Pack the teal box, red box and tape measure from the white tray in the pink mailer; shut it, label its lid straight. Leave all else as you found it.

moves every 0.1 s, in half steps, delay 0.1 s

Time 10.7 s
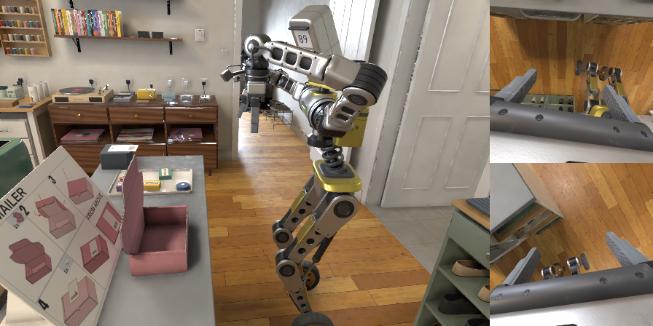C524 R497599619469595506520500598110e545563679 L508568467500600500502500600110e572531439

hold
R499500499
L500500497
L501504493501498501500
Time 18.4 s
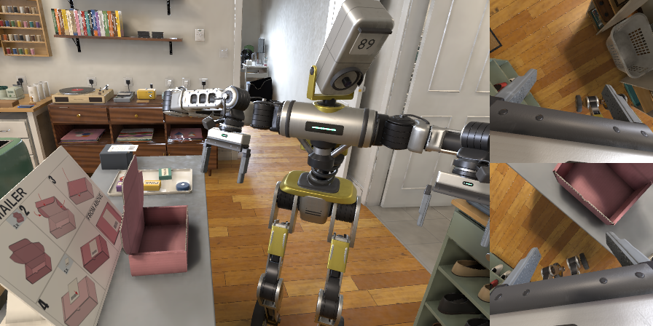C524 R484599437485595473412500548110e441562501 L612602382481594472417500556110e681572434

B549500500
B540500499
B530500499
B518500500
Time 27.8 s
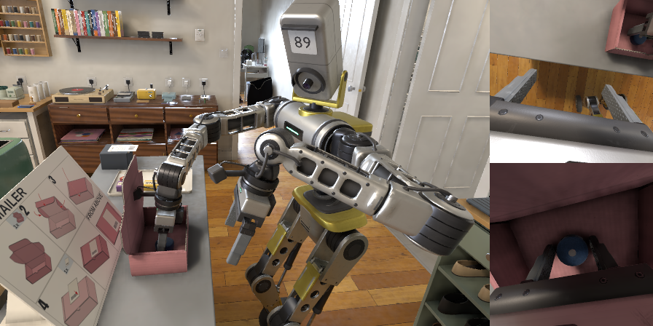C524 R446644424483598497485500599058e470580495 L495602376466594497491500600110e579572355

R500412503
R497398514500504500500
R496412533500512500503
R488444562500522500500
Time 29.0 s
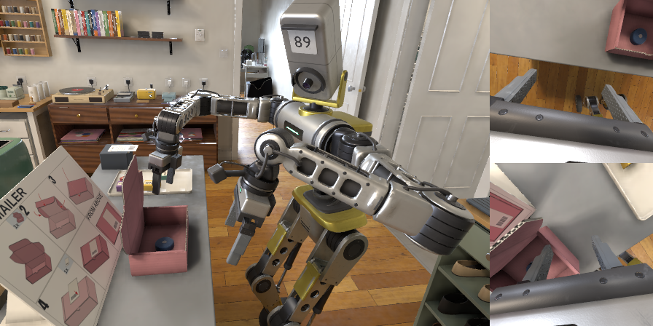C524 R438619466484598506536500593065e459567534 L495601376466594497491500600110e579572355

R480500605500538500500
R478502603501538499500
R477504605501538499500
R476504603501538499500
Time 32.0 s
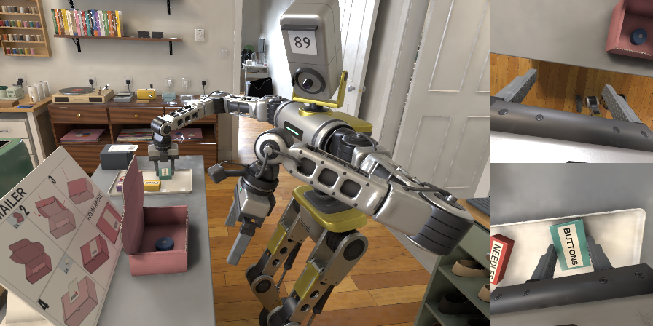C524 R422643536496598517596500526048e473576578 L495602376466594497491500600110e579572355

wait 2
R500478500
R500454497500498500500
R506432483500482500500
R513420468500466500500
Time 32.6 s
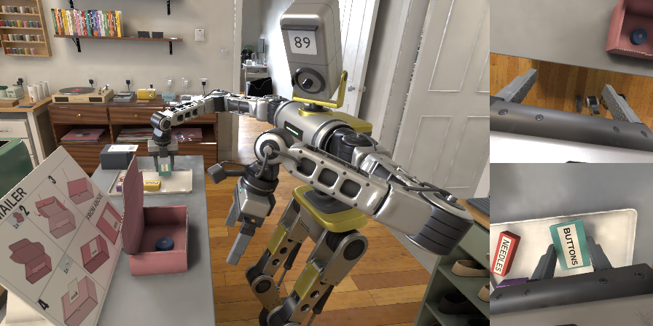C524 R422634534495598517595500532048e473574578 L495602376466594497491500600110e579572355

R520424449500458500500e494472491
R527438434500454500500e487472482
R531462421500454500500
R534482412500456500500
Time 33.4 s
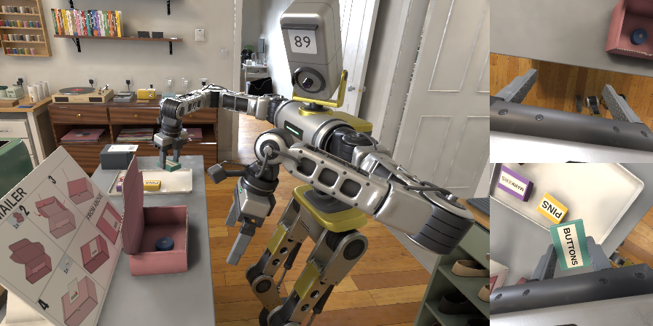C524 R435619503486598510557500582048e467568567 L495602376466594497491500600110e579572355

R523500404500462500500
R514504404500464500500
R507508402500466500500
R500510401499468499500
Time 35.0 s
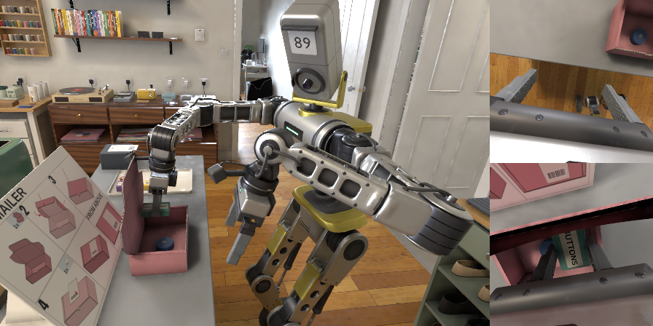C524 R440625439483599497484500599048e462571511 L495601376466594497491500600110e579572355

R496578499
R497572497
R499548499
R500526500500500500510
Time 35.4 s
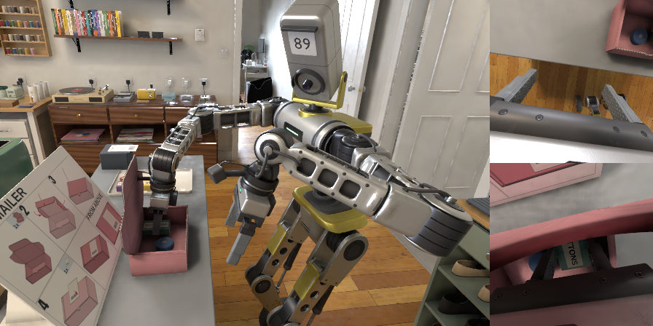C524 R439641438483598497485500599048e463578510 L495601376466594497491500600110e578572355

R500510500500500500508
R500504500
hold
hold
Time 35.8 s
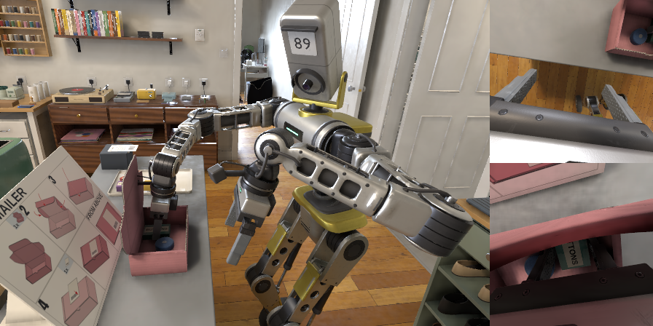C524 R439643438483598497485500599056e463580510 L495602376466594497491500600110e578572355

hold
R500454500
R500410503
R499400513500498500500
R498416530499492501496e490452535
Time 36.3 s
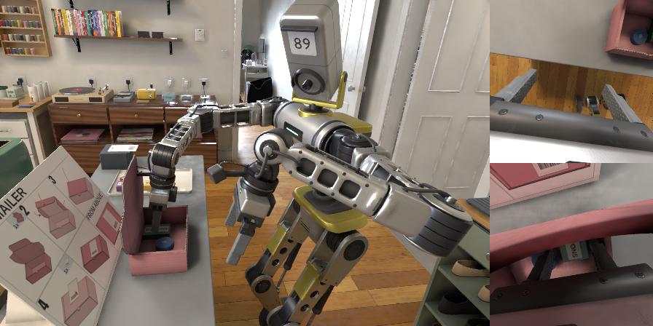C524 R439634439482598497485500599056e462575511 L495602376466594497491500600110e578572355

R496446558497486503500
R494474585497480503497
R493490598497476503500
R493492598497474506496
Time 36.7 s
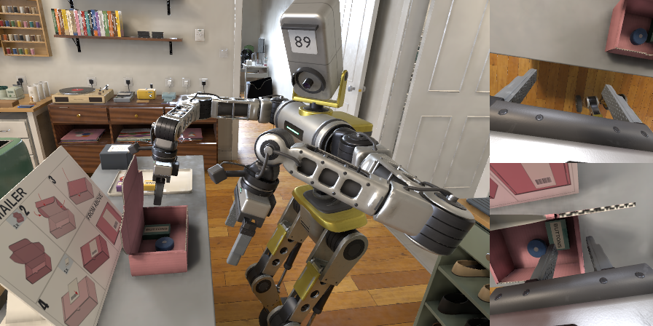C524 R438621451481598493475502597049e459568526 L495602376466594497491500600110e579572355

R493496598497474506500e510498612
R487496598497474506500
R476498595497474506500
R462500589497474503500
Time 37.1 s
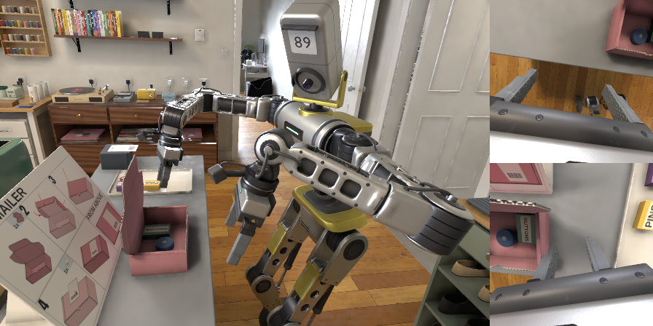C524 R436619472478597486456503590045e461568551 L495602376466594497491500600110e579572355

R447502580497474503500
R438502576497474506500
R435504573497474506500e525504548
R433504572497474506500e522504540
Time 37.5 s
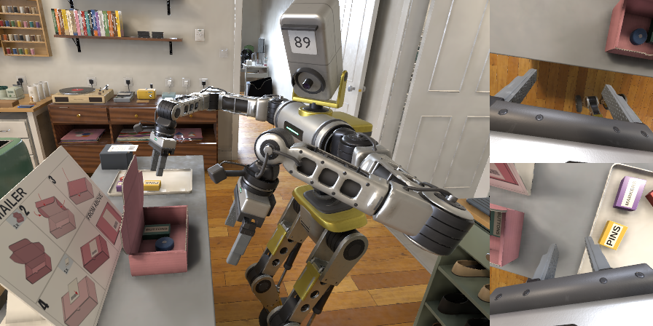C524 R425619491478595479439503579045e467571567 L495602376466594497491500600110e579572355

R433502572496474507500e518506530
R435502573497474506500
R435502573497474506500
R433504572497474506500
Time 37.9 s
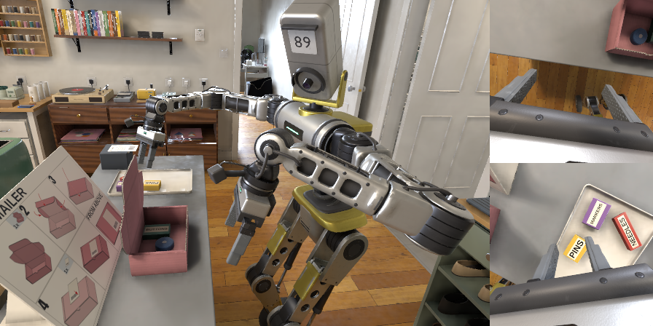C524 R410620507479594472424503565045e471572574 L495602376466594497491500600110e579572355

R433504572496472507500
R438510570496472507500
R449534556497478506500
R465556538499484504500
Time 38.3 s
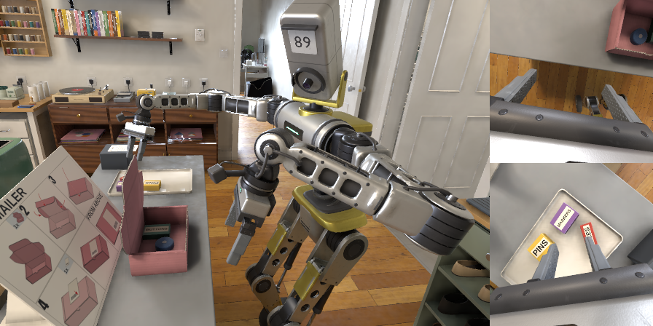C524 R395621522482592465412501548045e470575573 L495602376466594497491500600110e579572355

R480542520500490503500
hold
hold
hold
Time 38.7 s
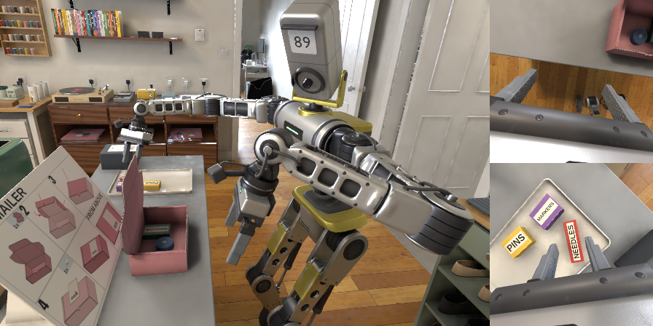C524 R390629528484591462409500541045e468578570 L495602376466594497491500600110e579572355

R500522500
R499544499e499512496
R497554497e499514493
R497550497
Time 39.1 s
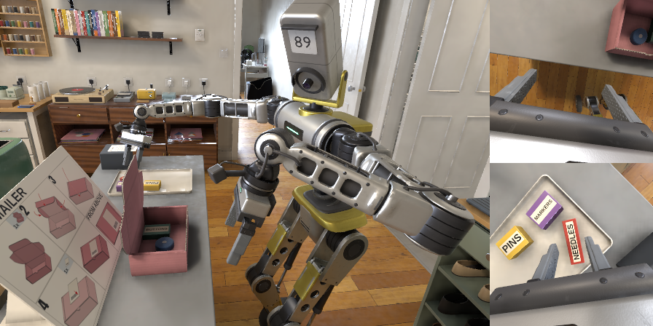C524 R390634527483591463409500541045e468580569 L495602376466594497491500600110e579572355

R499538499
R500524500
R500510500
hold
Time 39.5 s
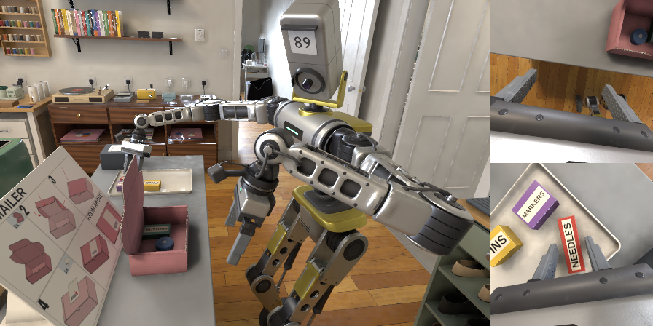C524 R390642527483591463409500541045e468583568 L495601376466594497491500600110e579572355

hold
R500500500500500500472
hold
hold
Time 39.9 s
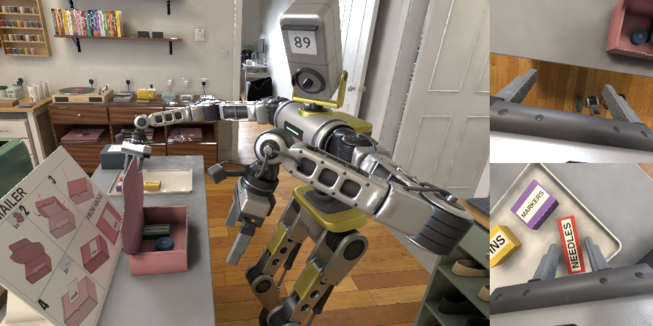C524 R390643527483591463409500541029e468583568 L495602376466594497491500600110e579572355

hold
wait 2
R500478500
R503454497
R514430486500510500500
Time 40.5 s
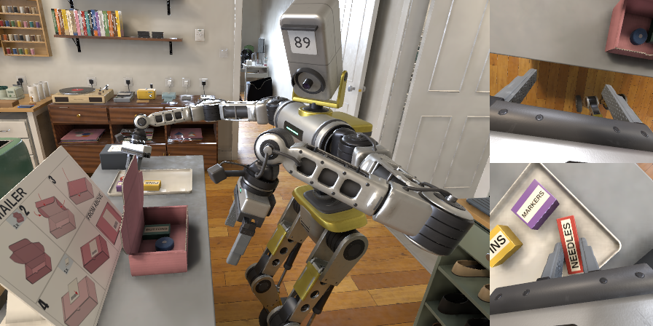C524 R390641527483591463409500541027e468582568 L495602376466594497491500600110e579572355

R527420473500518500500
R540426458500522500500
R551442444500524500500
R561466434500524500500e511476520
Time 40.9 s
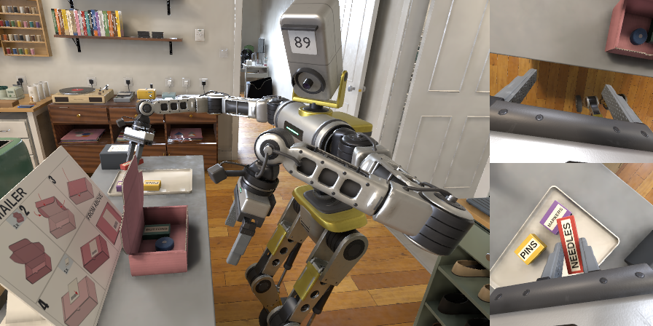C524 R395625521479591465414500551027e471576574 L495602376466594497491500600110e579572355

R565484430499524499500
R568494427499524499500
R568498424499522499500
R568496424499522499500
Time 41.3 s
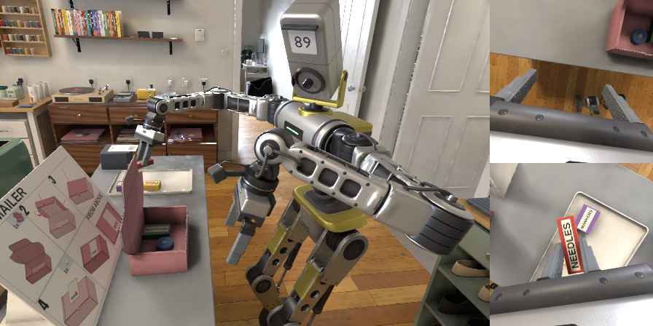C524 R410620506472591470425499566027e473573577 L495602376466594497491500600110e579572355

R568496427499522499500
R568498427500522500500
R564498425500522500500e473486453
R558498420499522499500
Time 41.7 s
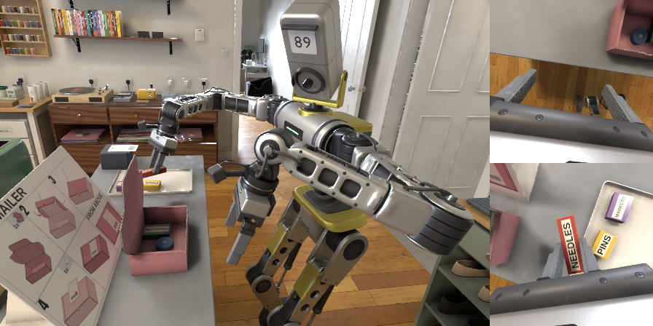C524 R425619490468591475437499578027e469572571 L495602376466594497491500600110e579572355

R551500415499522499500
R537504410500520500500
R523506404500518500500
R516506400499518499500
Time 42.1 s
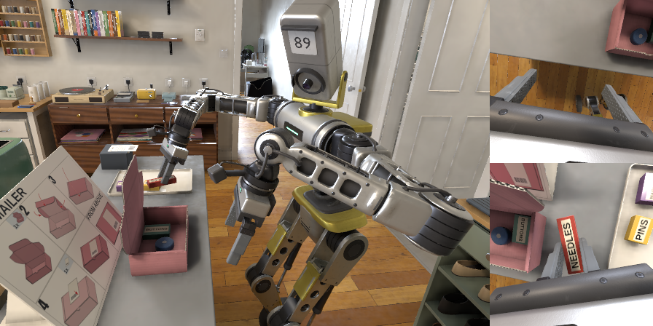C524 R436619472464591480450500587027e462570555 L495601376466594497491500600110e579572355

R513506400499516499500
R512508401500516500500e496498391
R512508401499516501500e505498391
R512506401499516501500e515500390 Le500500500
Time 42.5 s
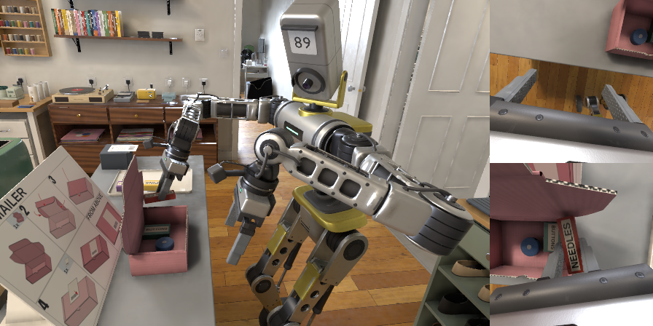C524 R439621450463592485462500593027e459571530 L495601376466594497491500600110e579572355

R512506401500516500500e524502391
R510506400500516500500e536504388
R510504400499516501500e546506390
R509506404499516501500e561506391
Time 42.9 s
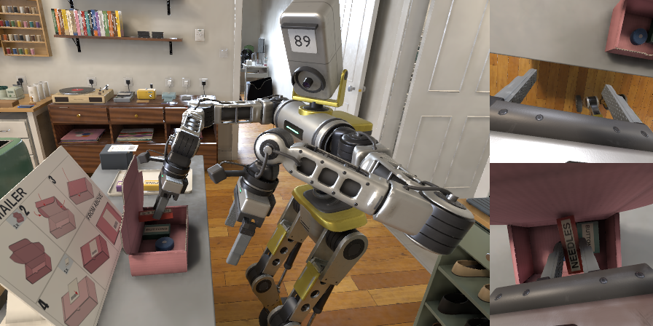C524 R442623427461592490475499597027e465571505 L495602376466594497491500600110e579572355

R509506410499514501500
R506504441499508501500
R501500479
hold
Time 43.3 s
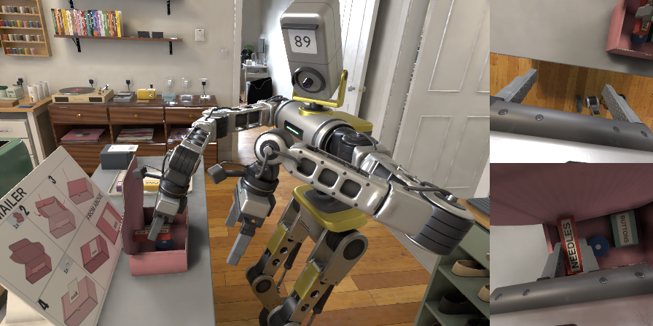C524 R445624409460591494485499599027e478573484 L495602376466594497491500600110e579572355

hold
R500532500
R503564500
R501578501
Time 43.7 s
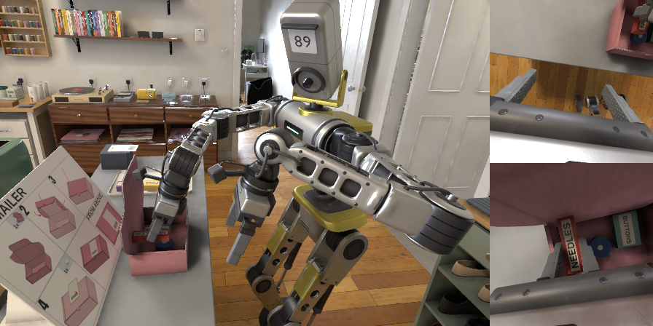C524 R445627409460591494485500599027e478574484 L495601376466594497491500600110e579572355

R499572501
R500550500
R501528501500500500510
R499510501500500500508
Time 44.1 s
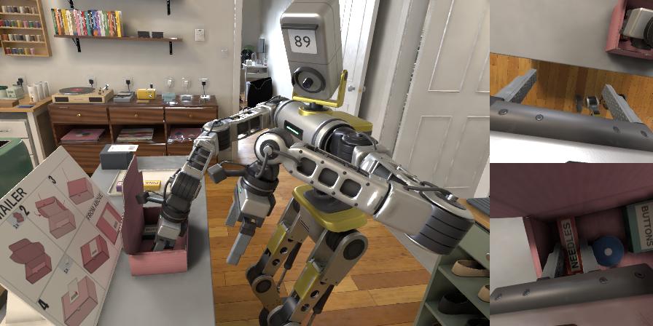C524 R445641409460591494485500599027e479582483 L495602376466594497491500600110e579572355

hold
R501500499
hold
hold
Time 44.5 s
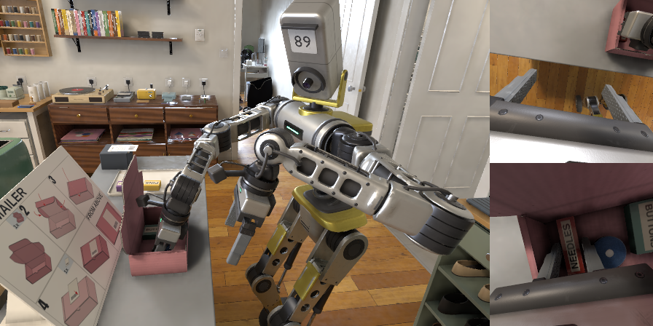C524 R445643409460591494485500599035e480583483 L495602376466594497491500600110e579572355

hold
R500456500e491468506 L472494511496524501486
R501410501500498500503 L442488521492548503473
R504394507504482501500 L432484525492556503500
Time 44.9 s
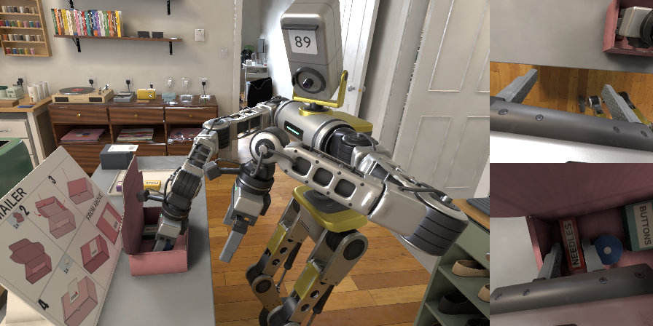C524 R445636409460591494484500599036e479580484 L491601378465594499504502600093e576572355

R511396511507462501500 L433484524490556504487
R513400527510448504500 L433486524491558506500
R513408544513442504500 L433486524491558506486
R511414557513438504500e460450579 L435486525490556504500e433492515
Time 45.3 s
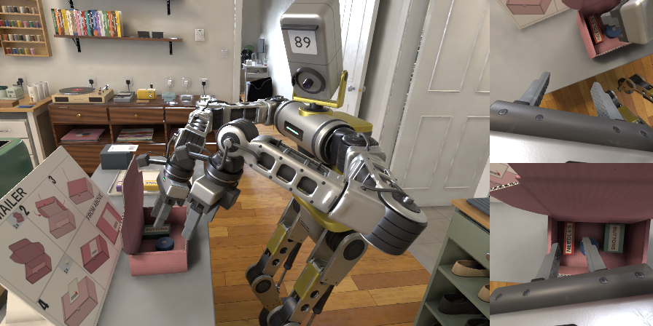C524 R447614414460591486455494589038e472568491 L476597383464593509546509588057e561573356

R511416562513434501500e466452585 L436486524490556504488
R511416565513434501500 L435486522490554504500
R510418564514434503500 L435490520490554504493
R501420564516430504500 L433496515493550504500
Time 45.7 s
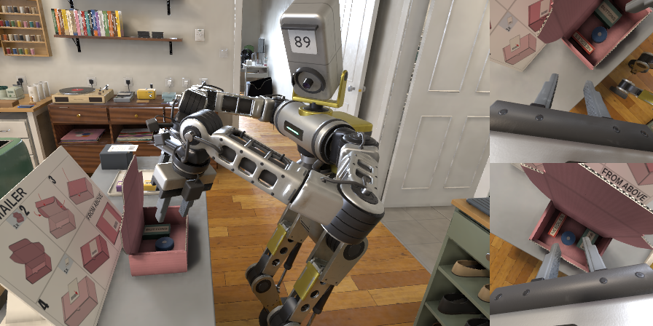C524 R450595428467591477419485556038e464558509 L461594388468593517578516561037e545571360

R487426564514430503500 L433500510493544504496
R457444559514432503500 L434506504493540504500
R428462549513438504500 L432512500493536504500
R407486525508452503500 L432518494494532503500
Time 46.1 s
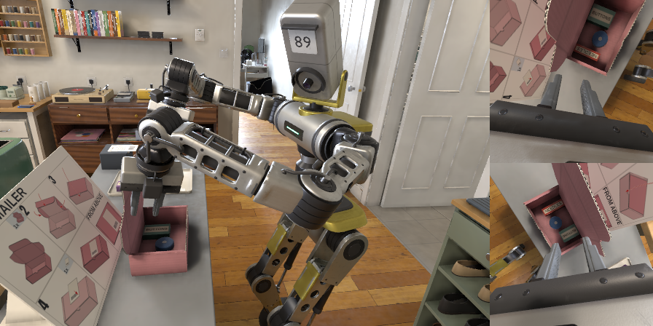C524 R444580441477593472403478507038e462554523 L447595390472593523593520530033e530570367

R405504504507468501500 L438518491494526503500
R441508497504482501500 L462512493497514503500
L487504496499504501500
hold
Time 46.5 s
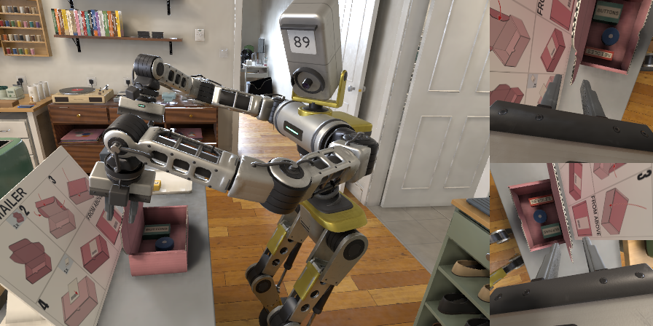C524 R428580442483594471404478485038e462555521 L436598388475594525596522515033e519569377

hold
hold
R499502499
R499510496 L500510503
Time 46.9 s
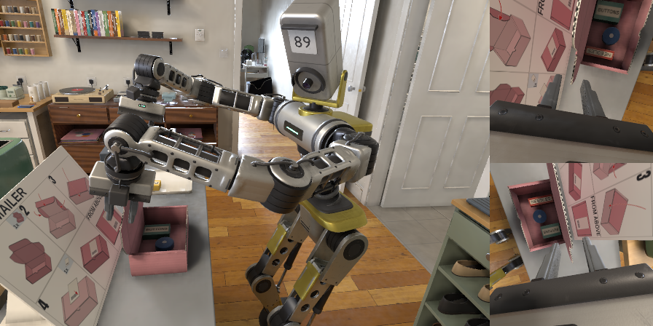C524 R428580442483594471404478485038e462555521 L436598388475594524596522515033e519568377

R500528492e499508501 L500526508
R500544489500502500500e497514503 L497538511
R500546489 L494542514e501516499
R507536493500500500488 L500532511500500500493
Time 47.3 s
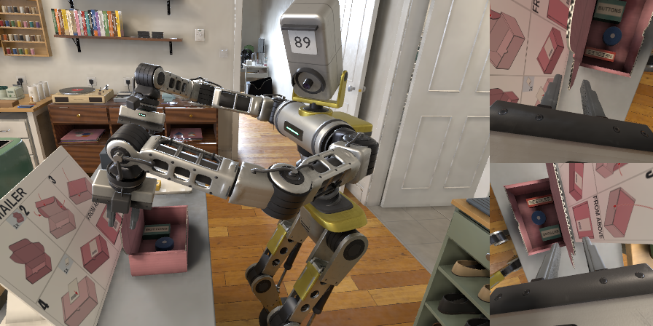C524 R428587441482594471404478486038e462557521 L436604390475594524596522515033e519571376

R524520499 L513516507
R535506504500500500488 L520506503499500501488
R538502504 L521502501
R530504504 L516502501
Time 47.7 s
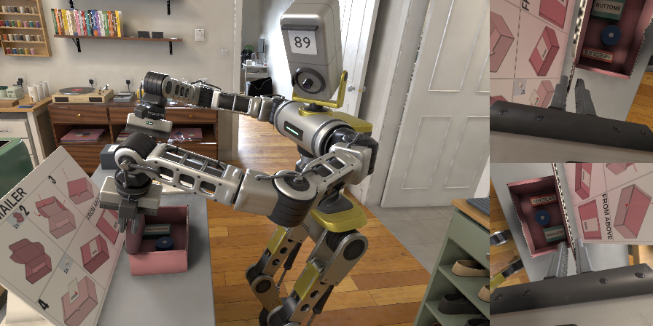C524 R435591441482594471404477486014e461559524 L439608392474594523596523515014e523574373

hold
hold
hold
R500500500500500500486 L501500501501500499486
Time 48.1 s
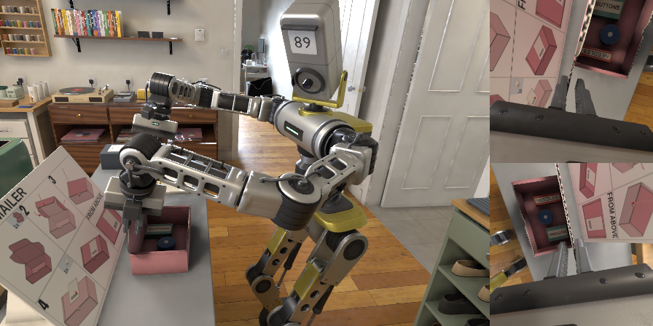C524 R436591441482594471404477486014e460560525 L440608392474594523596523515014e524574372

hold
L500500500
hold
hold
hold
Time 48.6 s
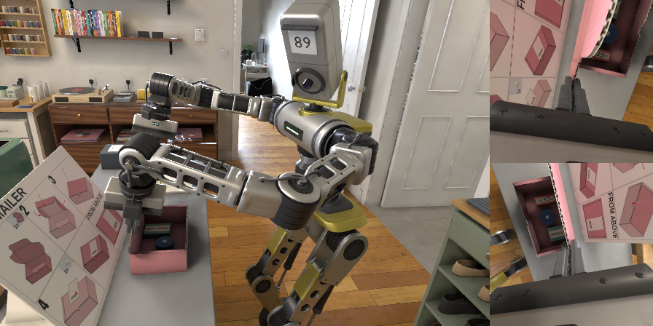C524 R436591441482594471404478486002e460560525 L440608392475594524596522515002e523574373

R503506500497502523500 L499504499
R507510501494502545500 L497506500
R511510503494500551500
R510510501494500551500
